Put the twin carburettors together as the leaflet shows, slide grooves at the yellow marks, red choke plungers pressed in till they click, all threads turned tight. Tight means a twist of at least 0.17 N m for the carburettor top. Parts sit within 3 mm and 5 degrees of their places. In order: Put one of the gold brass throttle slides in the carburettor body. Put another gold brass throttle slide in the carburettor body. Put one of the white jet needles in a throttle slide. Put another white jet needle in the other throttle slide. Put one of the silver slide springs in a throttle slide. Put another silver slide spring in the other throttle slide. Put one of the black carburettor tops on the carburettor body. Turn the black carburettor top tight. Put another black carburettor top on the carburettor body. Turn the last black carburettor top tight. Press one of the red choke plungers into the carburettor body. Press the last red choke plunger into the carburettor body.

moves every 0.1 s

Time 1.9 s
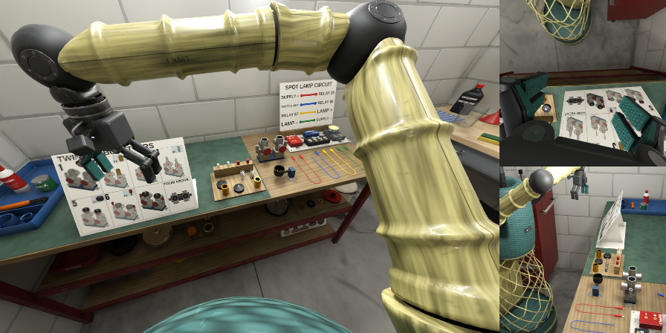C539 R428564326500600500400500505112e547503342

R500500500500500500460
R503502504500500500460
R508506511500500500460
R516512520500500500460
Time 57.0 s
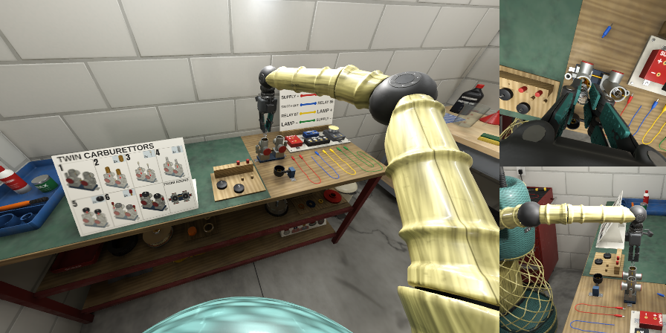C539 R518595452500600500596500528017e584528352

R500502500
hold
hold
hold
R499504500
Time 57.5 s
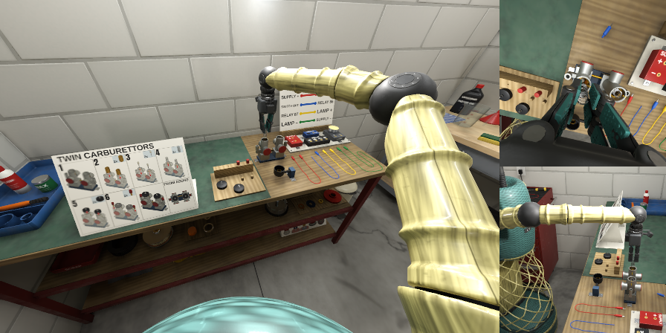C539 R518595452500600500596500528017e585528352

R500509500
R500513500
R500514500
R500513499
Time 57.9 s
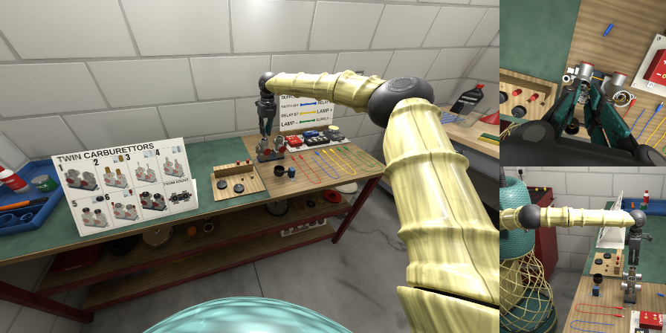C539 R519601452500600500596500528017e585530352

R499512500
R499511502
R499510503
R499508502
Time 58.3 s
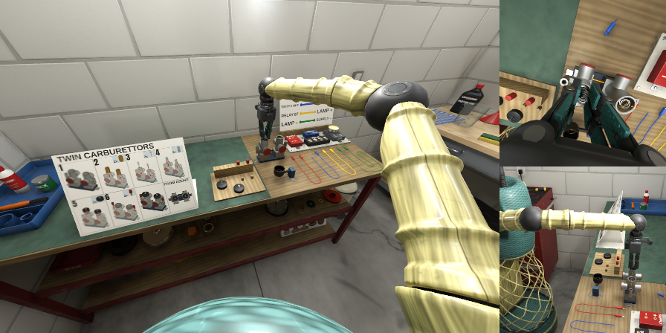C539 R518606453500600500596500528017e585533353

R499506499
R501504495
R502502493
R501500497
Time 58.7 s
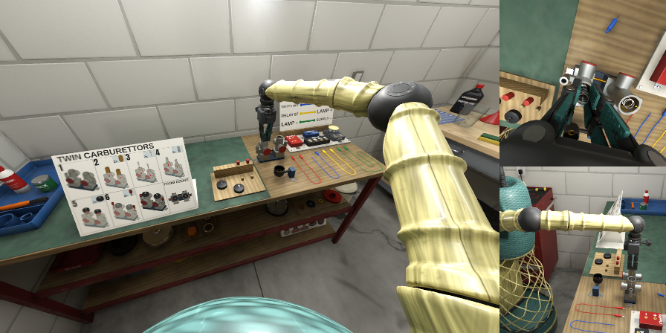C539 R519607451500600501596500528017e586533353

R499500502
hold
hold
hold
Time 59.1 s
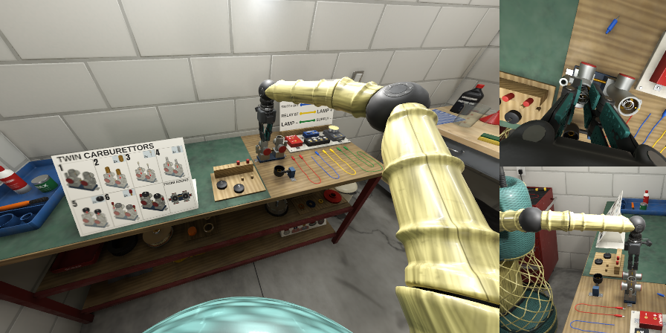C539 R519608452500600500596500528016e586533353

R500499500500500500514
hold
hold
hold
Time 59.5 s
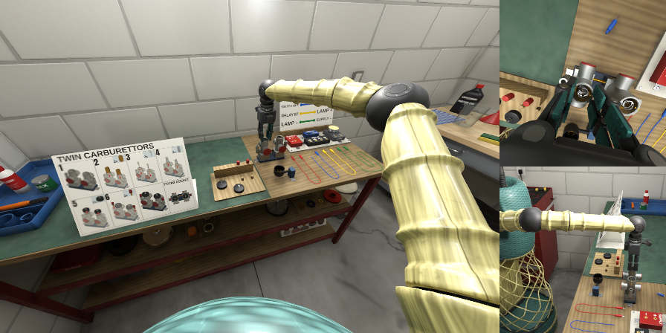C539 R519607452500600500596500528030e586533353

hold
hold
hold
hold
hold
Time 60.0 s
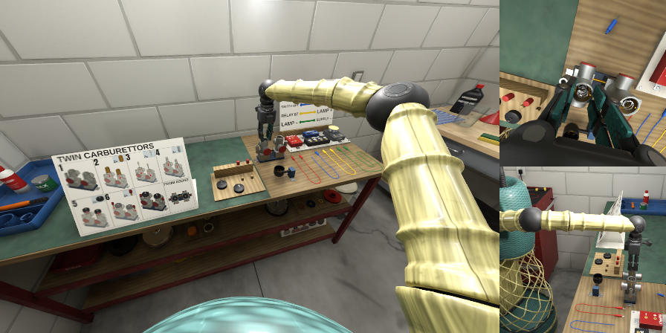C539 R519607452500600500596500528030e586533353

R499490499
R498481496500499500536
R492481483500492500500
R485489470500484500500
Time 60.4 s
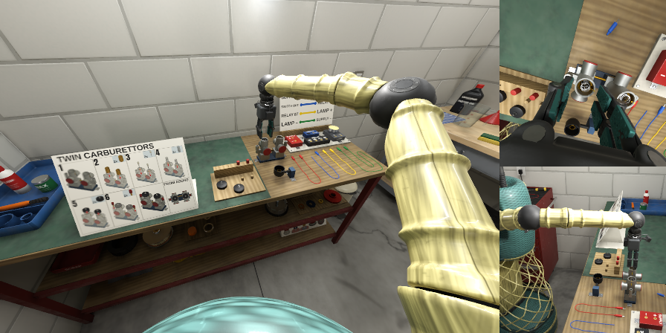C539 R517602449500600500594500533056e587530352

R480501461500476500500
R477511456500471500500
R476516453500469500500
R476517453499468500500
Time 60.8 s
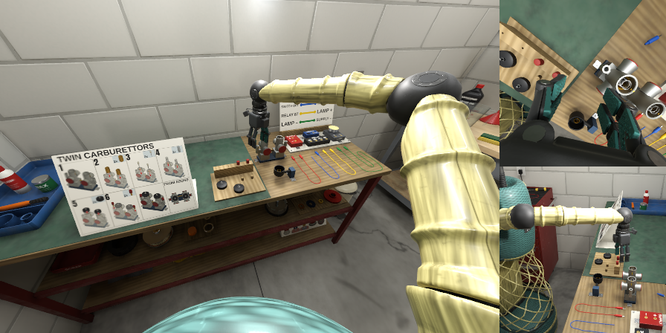C539 R508605430500600501574499568066e594527348

R476517453499468500500
R476518454499468500500
R476518453499468500500
R476518453499468500500
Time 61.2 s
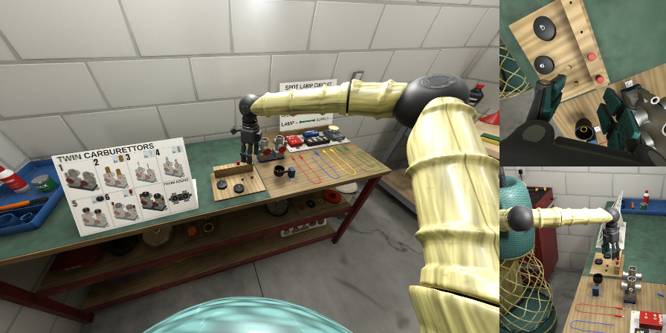C539 R498612410500600501533499594066e597528348

R476518454499468500500
R477519456500469500500
R481520464500474500500
R486521474499480500500
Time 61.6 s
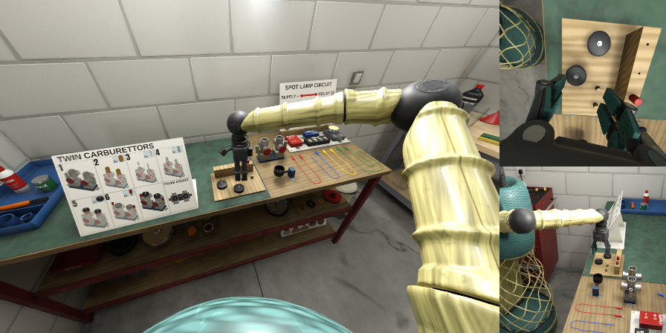C539 R488620391500600501488499599066e596531349

R492519486499489500500
R497516495
R500510500
R500506500
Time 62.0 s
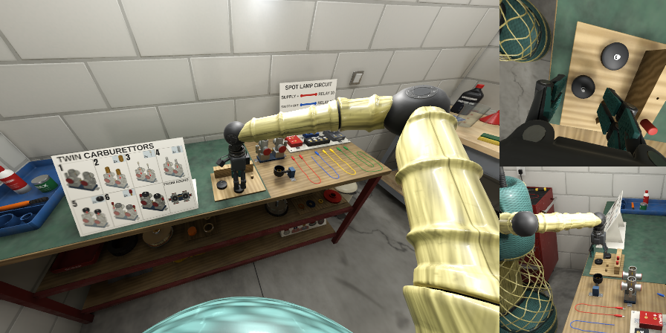C539 R486627387500600500479500598066e595535351

R500503500
R500502500
hold
hold
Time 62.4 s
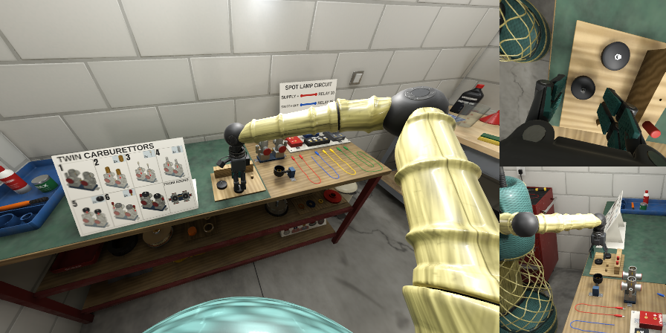C539 R486628388500600500479500598066e595535351

R500500500
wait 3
R500503500
R500508500
R499515501
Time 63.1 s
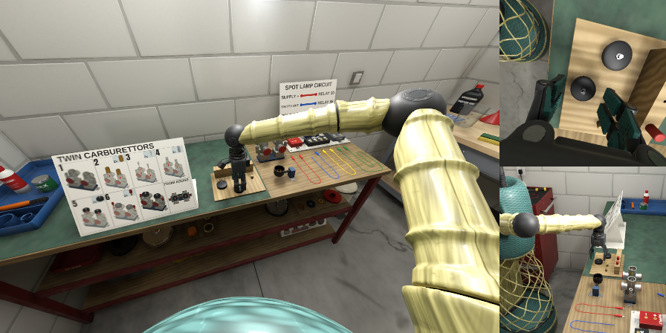C539 R486631388500600500479500598066e595536351

R499518501
R500516500
R500511499
R500506499
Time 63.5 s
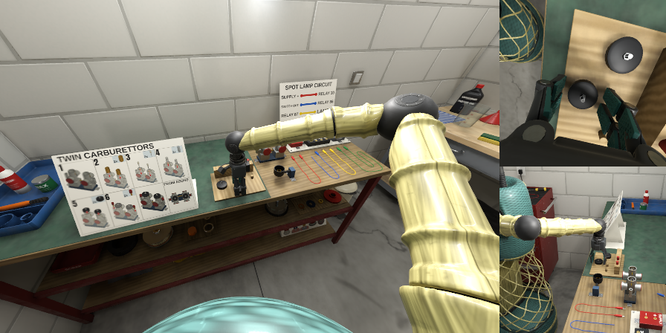C539 R486637388500600500479500598066e594539353

R500503500
hold
R499500500500500500479
hold
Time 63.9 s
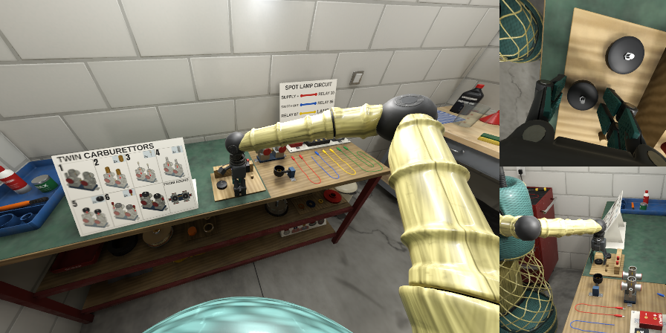C539 R486638388500600500479500598062e594540353

hold
hold
hold
hold
R500490500500500500496
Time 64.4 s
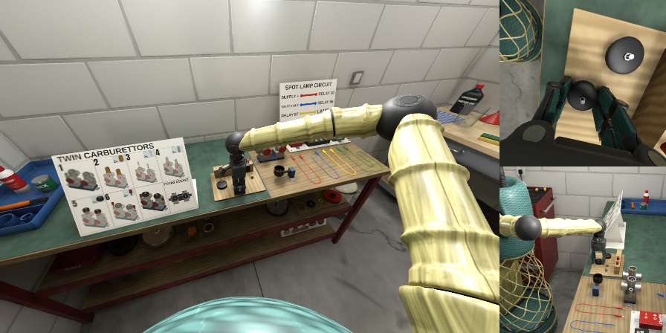C539 R486638388500600500479500598048e594540353

R502480502500499500500
R508471509500494500500
R515468518500488500500
R522470528500482500500
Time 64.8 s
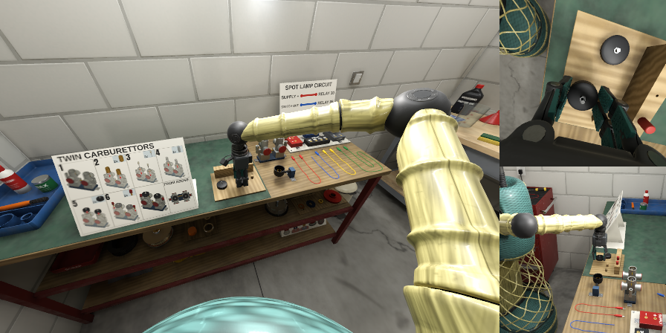C539 R490626392500600500470500595048e598536350

R526475534500478500500
R528478536500477500500
R528480537500477499500
R529480537501477499500
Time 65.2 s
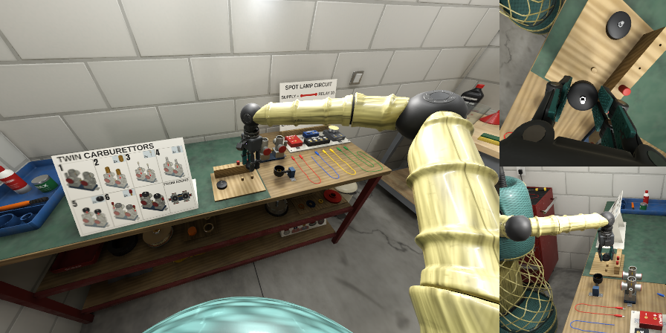C539 R501616408499600499440500580048e604537348

R529480537501477499500
R529480538501477500500
R529481538500476500500
R529482538500476499500
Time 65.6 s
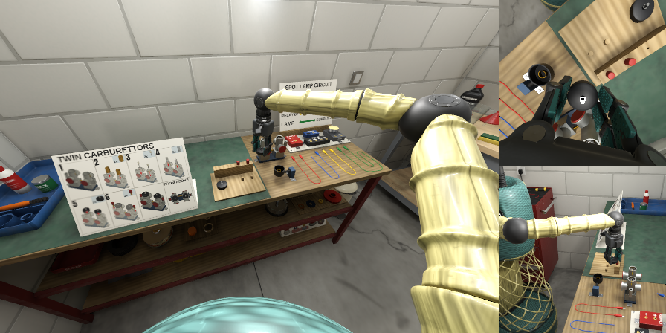C539 R514608424499600499416500554048e606538348

R529483538501477499500
R529484538501477500500
R530486539501477500500
R531489539501477499500
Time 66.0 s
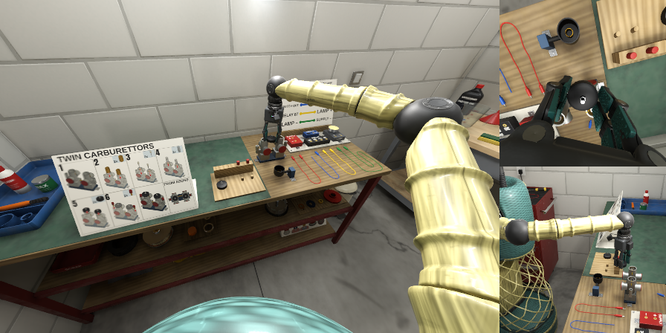C539 R527601441499600499402499521048e604541349

R529491539501477499500
R525496534501480499500
R520502527501485499500
R511509516502492499500
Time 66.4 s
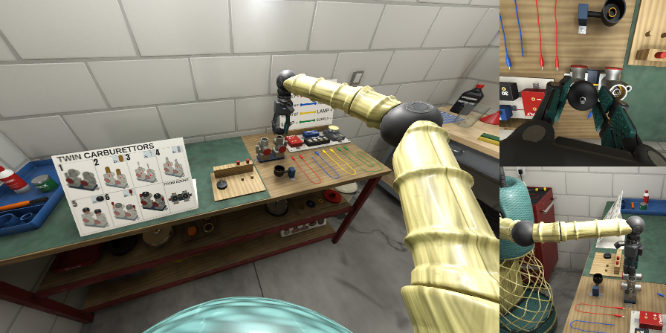C539 R539599456500600499400500492048e599544353

R504512507
R500510501
R499506500500500500500
R499504500
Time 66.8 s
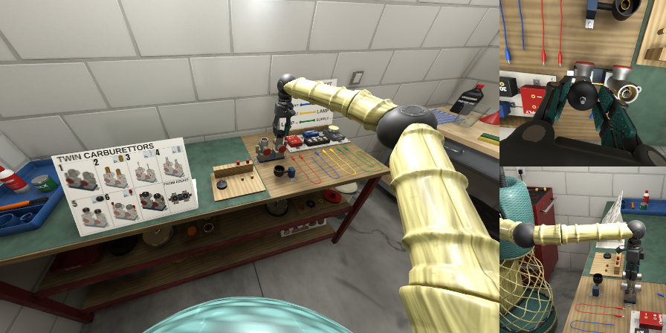C539 R540603458500600500401500490048e598546353

hold
R500500499
hold
hold
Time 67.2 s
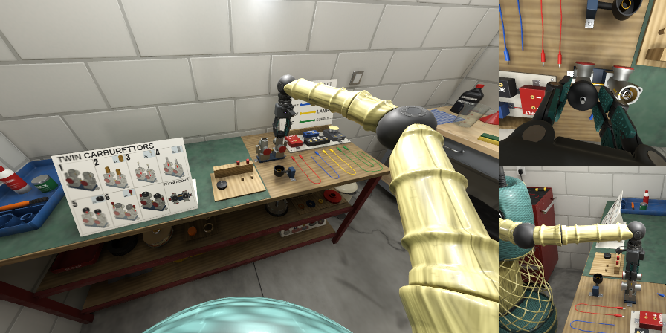C539 R540604458500600500401500490048e599547353

hold
R499504500
R499508499
R500509499
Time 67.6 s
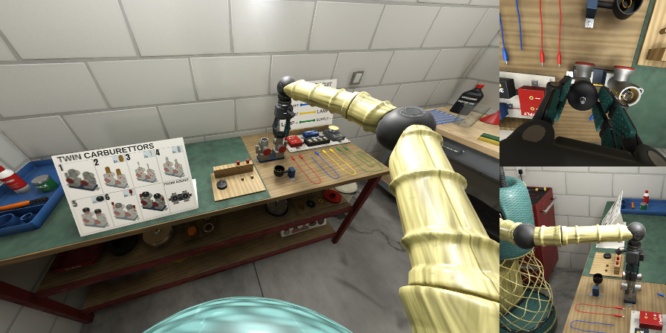C539 R540606458500600500401500490048e599547353

R500506500
R499504500
R499504500
R500504499
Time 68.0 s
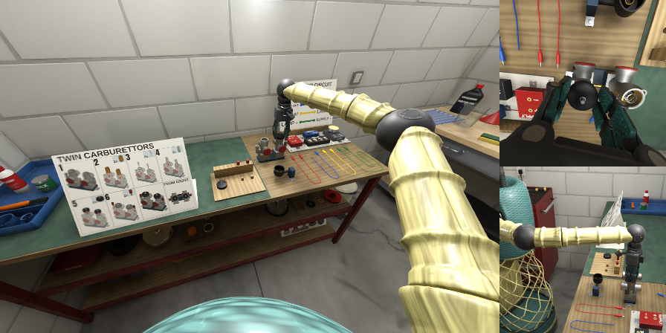C539 R540608458500600500401500490048e599549353

R500503499
hold
R500501499
hold
hold
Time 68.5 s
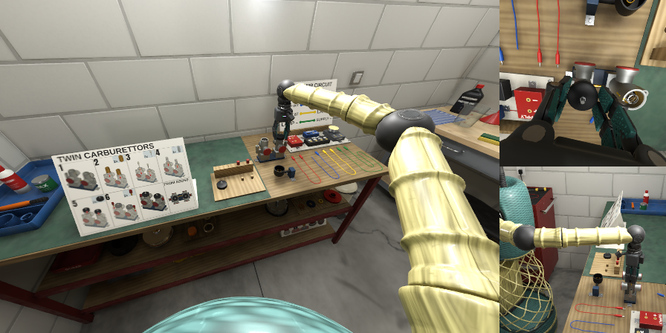C539 R540609458500600500401500490048e599549353

R500501499500522500500e498494500
R500501499500544500500
R500501499499552500500
R500501499499553501500
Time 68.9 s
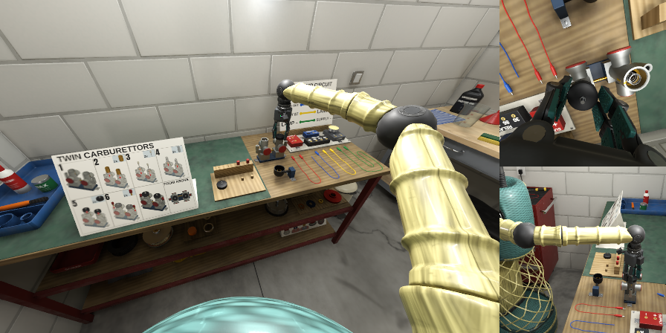C539 R540609458500600500409500540048e598546353

R500500499500553501500
R500500499500552500500
R500500499500552501500
R500500499500553501500
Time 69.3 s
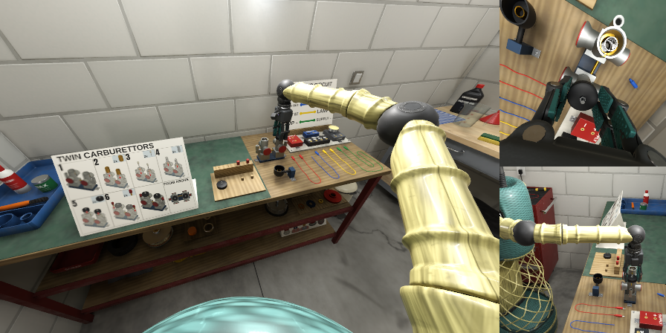C539 R540609458500600500464500593048e598543353

R500500499500553500500
R500500499500553500500
R500500499500553500500
R500500499500552500500
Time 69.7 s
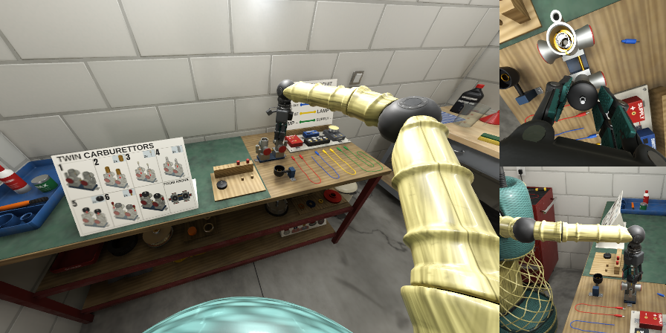C539 R540609458500600500542500591048e596540352

R500500499500552501500
R500500499500553501500
R500500499499553500500
R500500499499553500500e492488499
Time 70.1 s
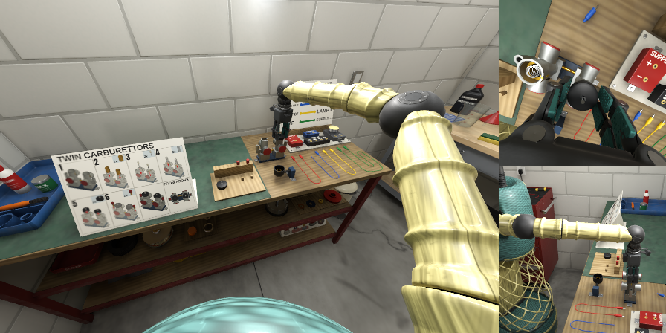C539 R540609458500600501594500534048e595537352

R500500499499553501500
R500500499500552501500
R500500499500552500500
R500500499499552501500
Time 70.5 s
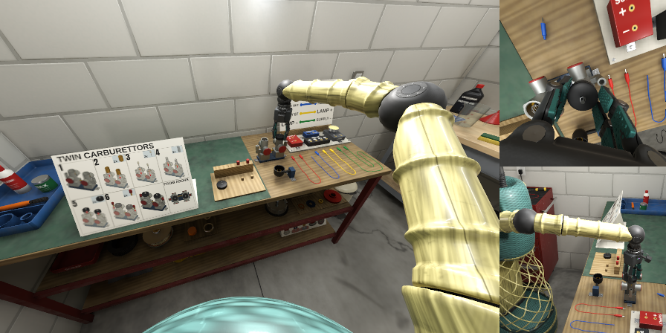C539 R540609458500600500590500457048e592532351

R500500499500552501500
R500500499500553500500
R500499499500553500500
R500499499500552501500
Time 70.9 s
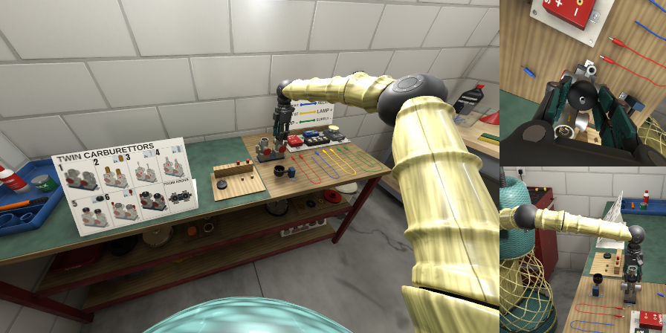C539 R540609458500600500532500405048e589528350

R500499499500552501500
R500499499500553500500
R500499499500553500500e486486498
R500499499500536500500
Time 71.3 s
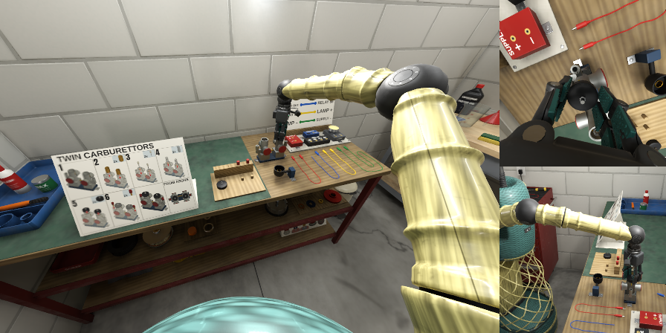C539 R540609458500600500455500411048e585523350

R500499499500514500500
hold
hold
R500499499500500500512
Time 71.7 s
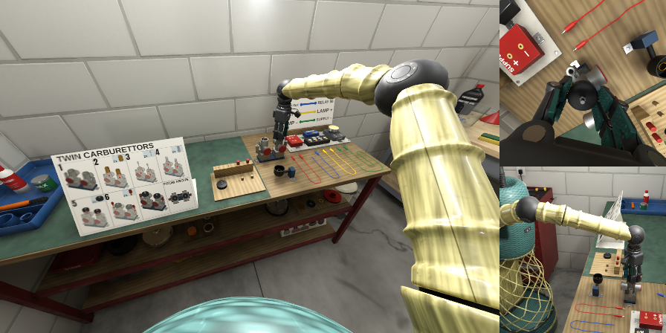C539 R540609458500600500444500417048e584522349

hold
hold
hold
R499500500500491499500
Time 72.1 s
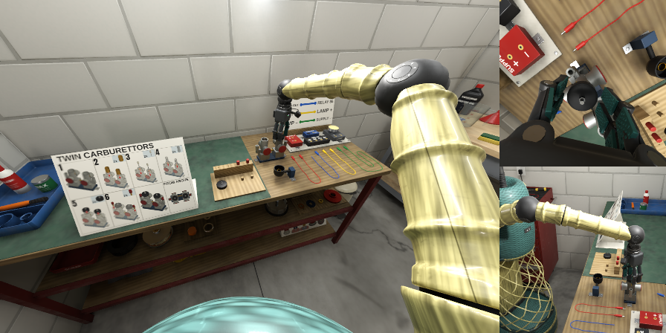C539 R540609458500600500444500417060e584522349

R499500500500470499500
R499500500500454500500
R501500500500448500500
R501500500500447499500
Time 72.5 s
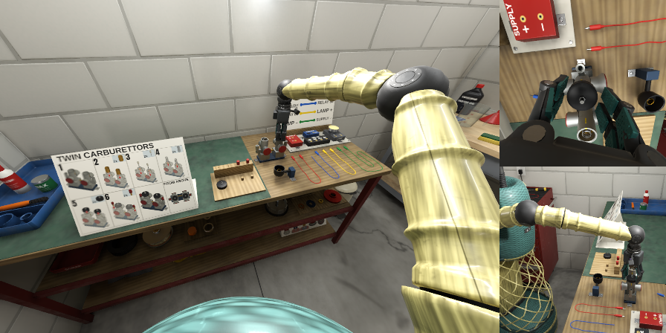C539 R540609458500600500500500400060e587526350

R499500499500446499500
R499500500500446500500
R500500500500446500500
R500501499500447500500
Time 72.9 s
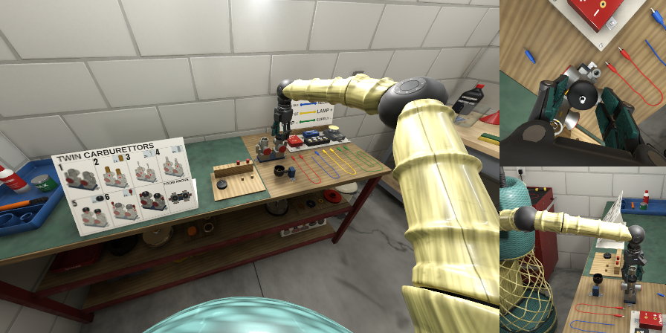C539 R540609458500600500573500431060e591531351

R500500500500447500500
R500499500500447499500
R499500500500448499500
R499500500500449500500
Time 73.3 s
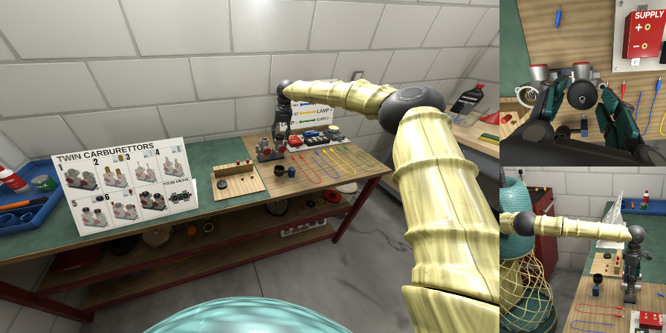C539 R540609458500600500600500504060e594535352

R500500499500449500500
R500500499500449500500
R500499500500449500500
R500500500500449500500
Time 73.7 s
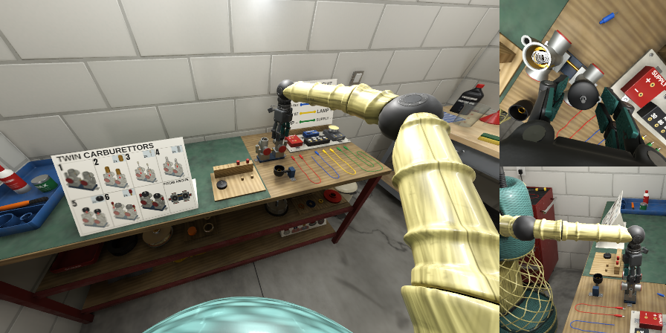C539 R540609458500600500568500573060e596539352

R499500500500449500500
R499500500500449500500
R500500500501449500500
R500500500501449500500
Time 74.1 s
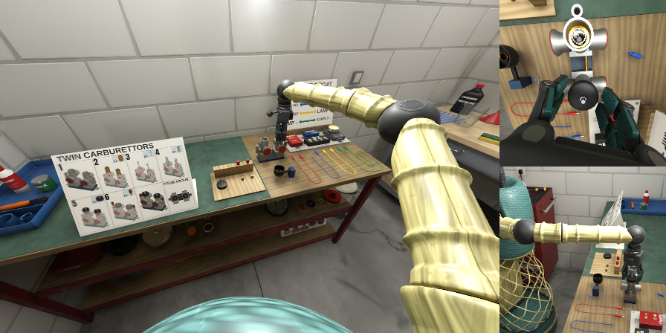C539 R540609458500600500498500600060e598543352

R500500499500449499500
R500500500500450499500
R499500500500465500500
R500499500500485500500
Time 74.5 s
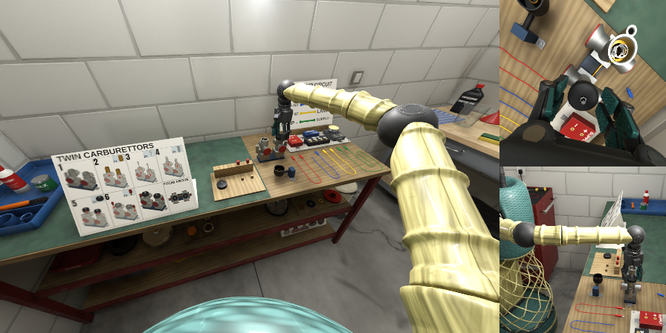C539 R540609458500600500435500576060e599545353

hold
R499500499500500500485
hold
hold
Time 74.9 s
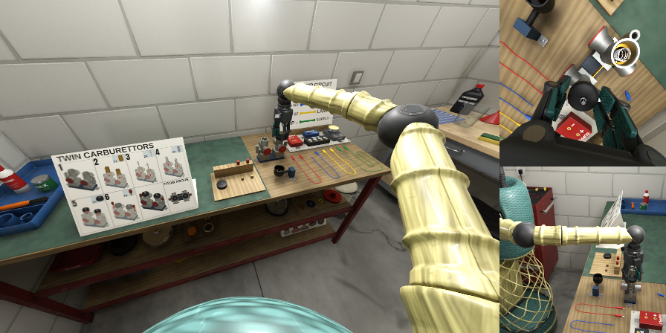C539 R540609458500600500433500574048e599545353

hold
R501500499500501500500e499496500
R500500499500516500497e496488499
R500500500499537500497
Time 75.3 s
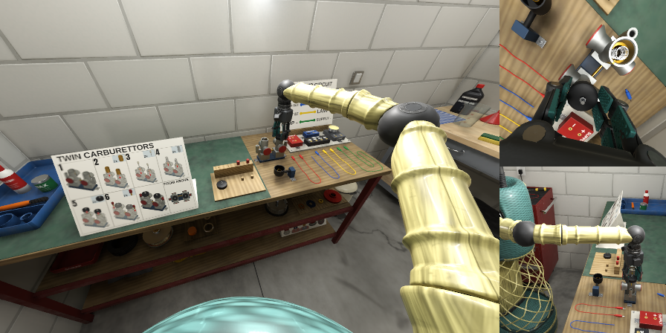C539 R540609458500600500440499580048e598543353

R500500499499550500497
R501500499500553500500
R501500499500553500500
R501500499499553500497
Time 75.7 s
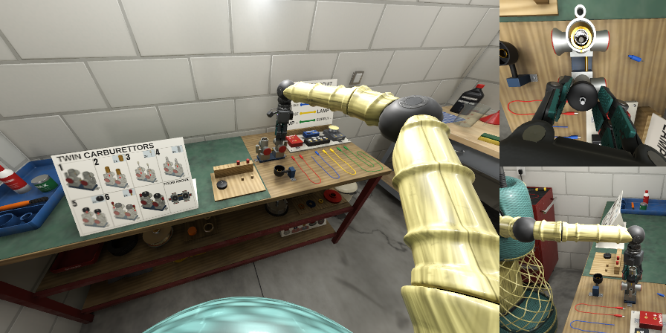C539 R540609458499600501513500599048e597540352

R501500499499552500497
R501500499500552500500
R501500499499553500500
R501500499499553500497
